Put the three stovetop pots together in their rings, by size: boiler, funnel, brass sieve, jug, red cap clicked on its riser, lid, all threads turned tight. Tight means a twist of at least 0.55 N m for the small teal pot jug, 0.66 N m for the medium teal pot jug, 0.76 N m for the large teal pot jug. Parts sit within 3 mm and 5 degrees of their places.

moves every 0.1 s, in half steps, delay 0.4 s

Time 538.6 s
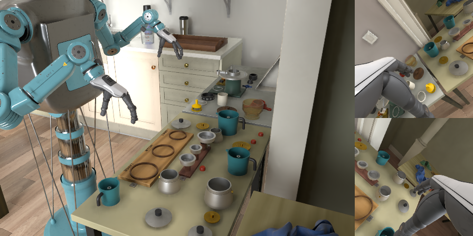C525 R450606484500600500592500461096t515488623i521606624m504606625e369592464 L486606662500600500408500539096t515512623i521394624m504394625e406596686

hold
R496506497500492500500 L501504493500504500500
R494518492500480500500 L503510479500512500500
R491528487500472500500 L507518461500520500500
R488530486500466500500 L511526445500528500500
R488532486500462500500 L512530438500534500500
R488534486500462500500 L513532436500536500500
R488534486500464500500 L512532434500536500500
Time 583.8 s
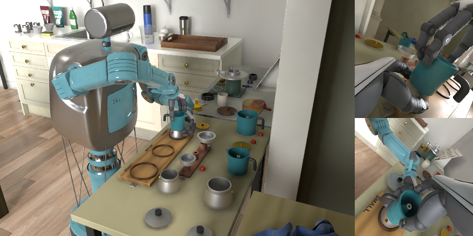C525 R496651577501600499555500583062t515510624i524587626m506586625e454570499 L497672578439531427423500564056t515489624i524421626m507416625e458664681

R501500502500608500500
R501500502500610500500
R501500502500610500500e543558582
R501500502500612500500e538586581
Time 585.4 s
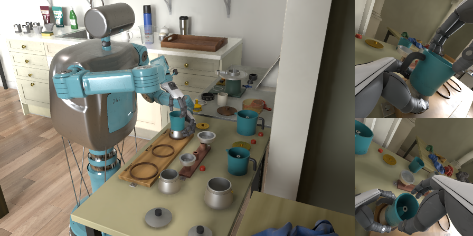C525 R495646578500600500559500420072t515504624i524592626m506591625e469590527 L497672578439531427423500564056t515489624i524421626m507416625e458664681

R499500498500402500500i500497500
R501500497500400500500e460504415
R502500499501400502500
R502500499501402502500
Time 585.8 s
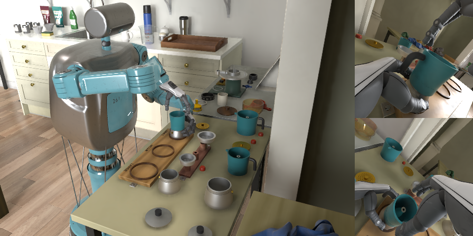C525 R495645578500600500592500461086t515497624i524598626m506597625e466587515 L497672578439531427423500564056t515489624i524421626m507416625e458664681

R502500499501404502500
R502500499500410500500
R504500498502416499500
R504500500500418500500
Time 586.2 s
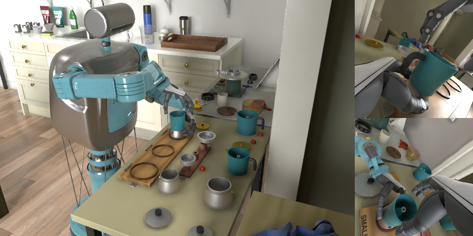C525 R495645577500600499594500533083t515498624i524596625m506595625e458588497 L497672578439531427423500564056t515489624i524421626m507416625e458664681

R503500501500416500500
R501502502500412500500
R500502500500406500500
R499500503500400500500
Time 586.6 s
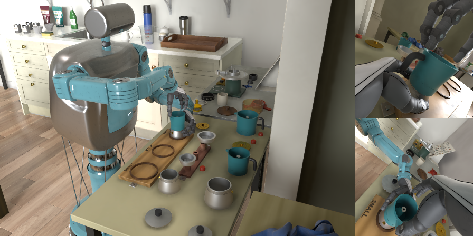C525 R496645577500600500554500584083t515498624i524595626m506595625e454591491 L497672578439531427423500564056t515489624i524421626m507416625e458664681

R499500503500398500500
R501500502500410500500
R501500502500430500500t500502500e526490565
R500512500497456499500t500504501m500499500
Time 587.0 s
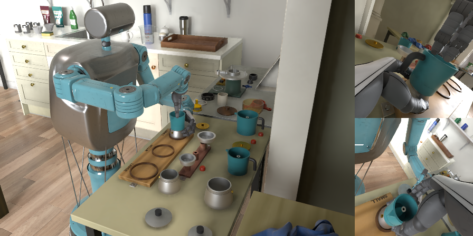C525 R496645577500600500493500600083t515498624i524595626m506595625e458600497 L497672578439531427423500564056t515489624i524421626m507416625e458664681

R500528500t500508501i500497500m500497500
R502534499499496498500i500496500m500495500
R502526499t500504500i500496500m500495500
R500514500t500502500i500496500m500495500
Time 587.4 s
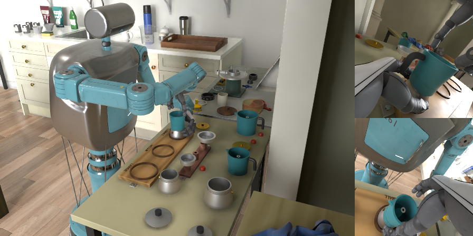C525 R496645578499600501434499575082t515498624i524595626m506595625e466603512 L497672578439531427423500564056t515489624i524421626m507416625e458664681

R500506500t500502500i500496500m500495500e500494500
Rt500503500i500495500m500495500
Ri500495500m500499500
Rt500499500i499500500
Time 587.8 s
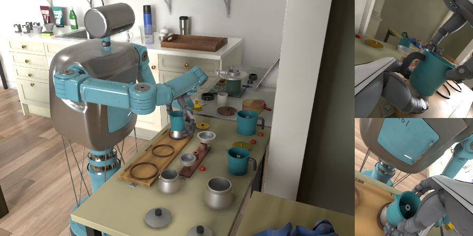C525 R496651578500600500428500570071t515505625i524592625m506591625e466605514 L497672578439531427423500564056t515489624i524421626m507416625e458664681

Rt500516499i499493500m500492499
Rt501532495i499485499m500484497
R500500500500514500500t503542491i499479498m500479495
R500500500500536500500
R500500500500562500500t503542489i498477497m499476495
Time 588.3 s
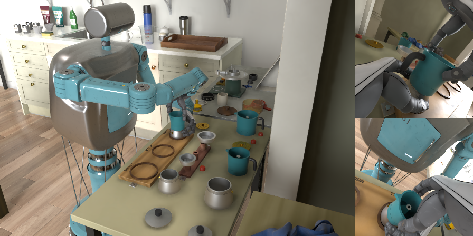C525 R496651578500600500428500570067t516506625i524588625m506588625e466604514 L497672578439531427423500564056t515489624i524421626m507416625e458664681

R499500498500584500500e470494428
R499500498500596500500
R499500498502598499500
R499500498502594499500e465456446
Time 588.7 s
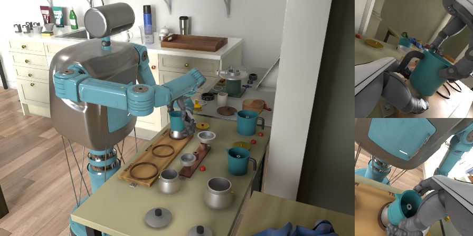C525 R496652578500600500442501581062t515509625i525586625m506587625e465605511 L497672578439531427423500564056t515489624i524421626m507416625e458664681

R500500500500588500500
R500500500500582500500e484454481
R499500498500580500500t505542490e492502488
R499500498501582502500e502532499
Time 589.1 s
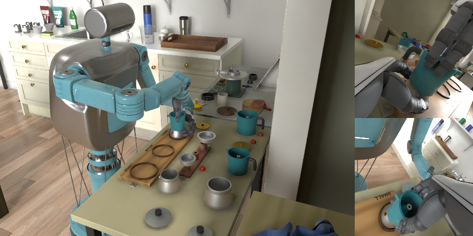C525 R496652577501600500506500600062t514509624i525586625m505586625e458602496 L497672578439531427423500564056t515489624i524421626m507416625e458664681

R500500500500590500500
R500500500500596500500
R501500502500600500500
R501500502500602500500
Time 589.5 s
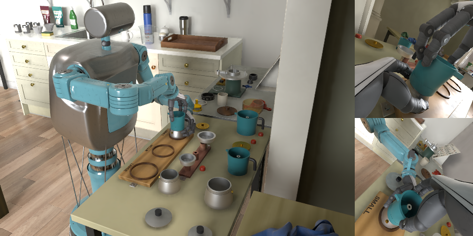C525 R495652577500600499562500579062t514509624i525586625m505586625e454595491 L497672578439531427423500564056t515489624i524421626m507416625e458664681

R501500502500602500500e542496584
R500500500500602500500
R498500501497602499500e534504595
R499500503498600501500t505538492i497480498m501480496e528492593
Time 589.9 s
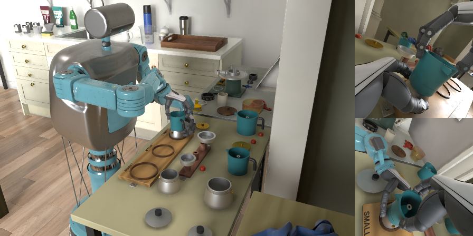C525 R495652577500600500598500521062t515509624i525586625m505586625e459599497 L497672578439531427423500564056t515490624i524421626m507416625e458664681

R499500503498588501500t502518499i499491500m500491499e520476579
R498500501498570501500t500499500i501500500m500500501e512478563
R498498501498544501500t500499500i501501500m500501500
R498496501t500499500i500502500m500501500
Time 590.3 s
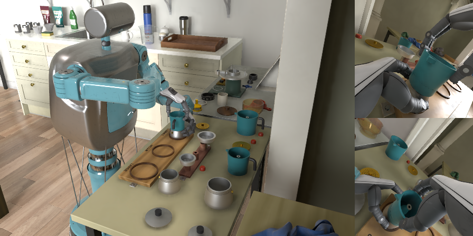C525 R495652578500600501587500450062t515509624i525586625m505586625e466600515 L497672578439531427423500564056t515490624i524421626m507416625e458664681

R500480500t501499500i499502500m500502500e500480504
R500460500t501497500i499503500m500503500e498454505
R498462501498484501500t501490499i499509500m500510499e495452494
R500482500498462501500t500490499i499511500m501511499
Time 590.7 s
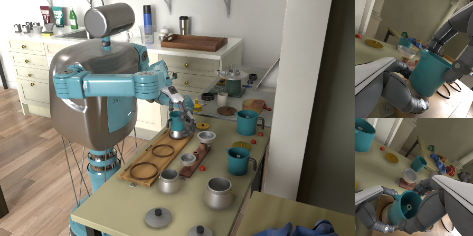C525 R495652578501600501558500418067t514506624i525588625m505588626e469597527 L497672578439531427423500564056t515490624i524421626m507416625e458664681

R501498497501436502500t500494500i499506500m501507500
R501502497501416502500t500499500i500499500m501500500
R499500498500404500500i500496500m500497500
R500500500500402500500t500502500m500497500
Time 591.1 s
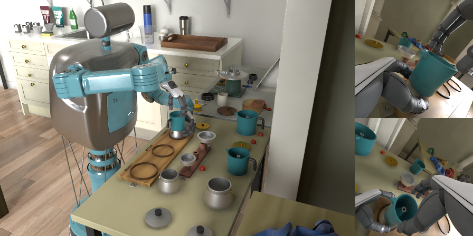C525 R495645578500600500564499423079t515500624i524594625m505594625e469590527 L497672578439531427423500564056t515489624i524421626m507416625e458664681

R502500499500402500500
R501500497500400500500
R501500497500400500500
R502500499501402502500
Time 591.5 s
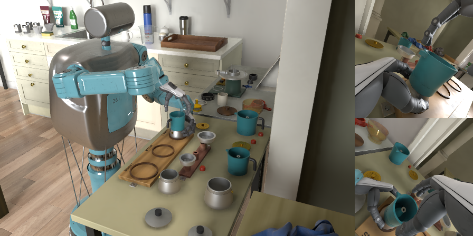C525 R495645578500600500597500475084t515497624i524596625m506597625e465587514 L497672578439531427423500564056t515489624i524421626m507416625e458664681

R503500501501406502500
R503500501501412502500
R502500499500416500500
R502500499502418499500
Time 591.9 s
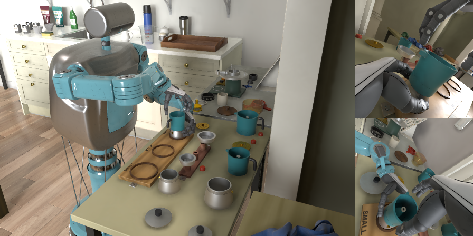C525 R495645577500600499589500546082t515498624i524595625m506596625e457589496 L497672578439531427423500564056t515489624i524421626m507416625e458664681

R503500501500416500500
R503500501500410500500
R501500502500404500500
R501502502500400500500
